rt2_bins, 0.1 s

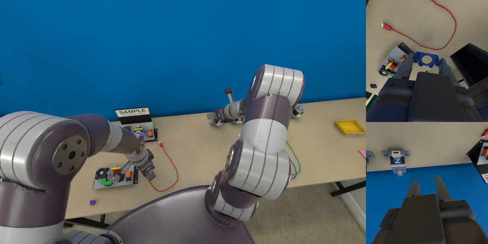R 435 -359 158, 60 20 -77, -14 98 15, 43. L 292 25 126, -1 -1 -100, -92 -38 1, 67. Base. Camera 11 -29 772, 57 -22 -79, -37 -93 0

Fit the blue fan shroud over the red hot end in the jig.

0 128 128 128 128 128 128 139 137 146 131 127 129 163 101 128 128 128
